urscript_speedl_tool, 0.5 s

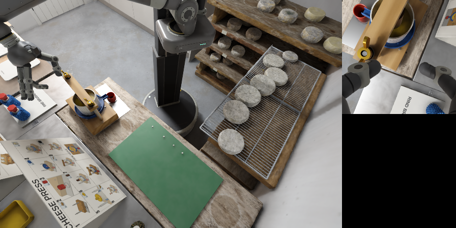R -512 618 504, 37 90 -21, -37 -6 -93, 60, tips 0 -40 168, 30 125 157, 0 42 172, -30 125 157. Base. Camera 856, 4 88 48, 100 -5 0

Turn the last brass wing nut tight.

speedl(in_tool([0.058, -0.066, 0.024, 0.00, 0.00, 0.00]), a=5)
rq_move(152)
set_thumb([0.000, -0.002, 0.000])
set_index([0.000, 0.000, 0.000])
set_middle([0.000, 0.000, 0.000])
set_ring([0.000, 0.000, 0.000])
set_base([0.000, 0.000, 0.000])
